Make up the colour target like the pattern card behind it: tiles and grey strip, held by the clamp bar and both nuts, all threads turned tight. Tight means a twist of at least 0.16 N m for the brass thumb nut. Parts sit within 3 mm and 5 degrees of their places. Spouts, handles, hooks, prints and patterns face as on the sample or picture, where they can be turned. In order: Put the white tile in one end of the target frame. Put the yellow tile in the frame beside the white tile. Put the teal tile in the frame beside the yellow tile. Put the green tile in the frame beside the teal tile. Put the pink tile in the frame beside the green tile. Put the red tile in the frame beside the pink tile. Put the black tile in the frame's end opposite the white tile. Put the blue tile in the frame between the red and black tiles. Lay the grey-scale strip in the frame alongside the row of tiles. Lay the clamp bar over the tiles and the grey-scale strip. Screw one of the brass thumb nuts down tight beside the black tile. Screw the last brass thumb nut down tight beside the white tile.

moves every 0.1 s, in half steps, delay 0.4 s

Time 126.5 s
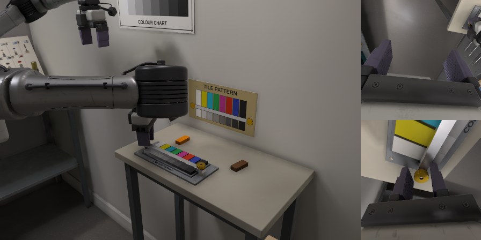C523 R472611457500600500491500400033e493545380 L429540503500600500573500431094e359507543

R500502498498390501500
R500500500498390501500e500492506
R500498500500388500500
R502500500502406500500
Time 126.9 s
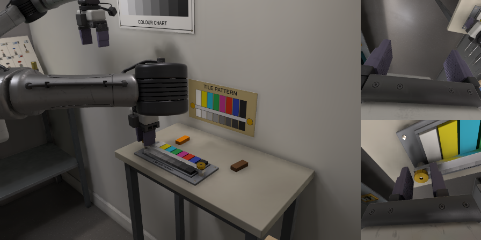C523 R472611457500600500568500427033e493544381 L429540503500600500573500431094e359507543

R500502498500450500500
R500500500500484500500
R500498502500498500500
R500500500500502500494
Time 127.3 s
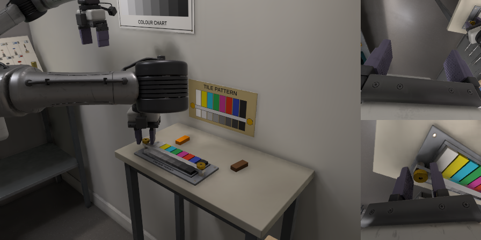C523 R472611457500600500600500499033e493543381 L429540503500600500573500431094e359507543

hold
R500500500500500500500
R500500500500500500494
R500500500500500500494
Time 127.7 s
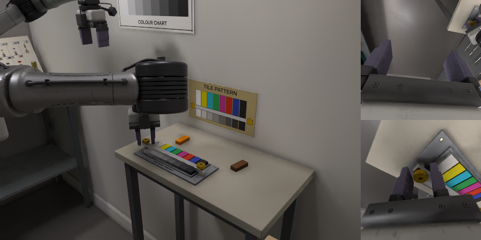C523 R472611457500600500599500513033e493543381 L429540503500600500573500431094e359507543

R502500500500500500494
hold
R502500500500500500494
R502500500500518500500
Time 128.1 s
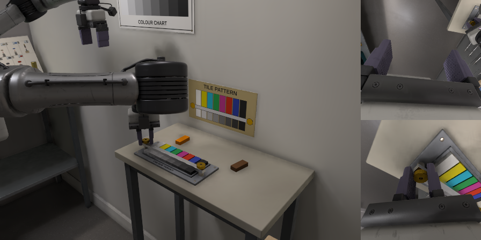C523 R472611457500600500599500513023e493543381 L429540503500600500573500431094e359507543

R502500500500560500500e500496502
R502500500500596500500
R502500500500608500500
R500500500500612498500
R500500500500612498500e500498502
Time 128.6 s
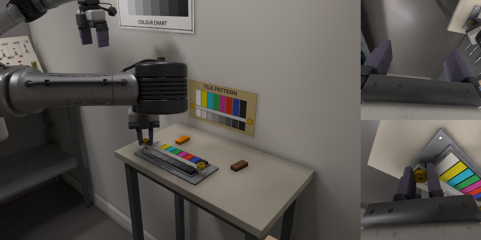C523 R472611457500600500600500502023e493543381 L429540503500600500573500431094e359507543

R500500500500610500500
R500500500500610500500
R500500500500612500500
R500500500500610498500
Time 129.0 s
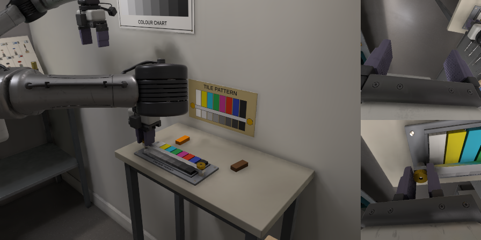C523 R472611457500600500570500429023e493544381 L429540503500600500573500431094e359507543

R500500500500610498500e499498504
R500500502500610500500
R500500502500610500500
R500500502500612500500
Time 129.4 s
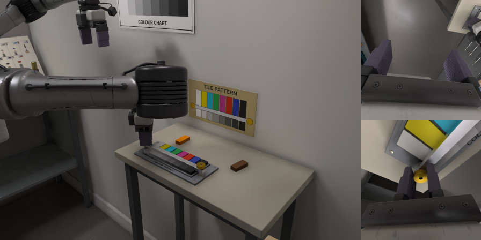C523 R472611457499600500495500400023e493545380 L429540503500600500573500431094e359507543

R500500502500612500500e498502501
R501500502500610500500
R501500502500610500500
R501500502500610500500
